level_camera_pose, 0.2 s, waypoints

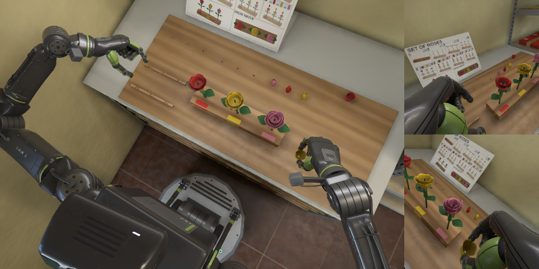R 170 794 111, -25 97 4, 17 0 99, 14, tips 15 26 124, 15 65 126, 7 44 69, -10 41 62, -21 40 56. L -304 748 388, 40 85 -35, -73 7 -68, 31, tips 15 -15 125, 15 -79 126, 6 -44 74, -10 -40 66, -22 -39 59. Base. Camera 1017, -13 97 22, 99 14 0
R543699278475597504517500599014t500500500i500500500m500500500r500500500l500500500 L424687347540585465427507432031t500500500i500500500m500500500r500500500l500500500 B500500500

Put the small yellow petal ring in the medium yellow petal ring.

R527691295474596504517500599000t500503499i500497499 L424687347540585465427506432031
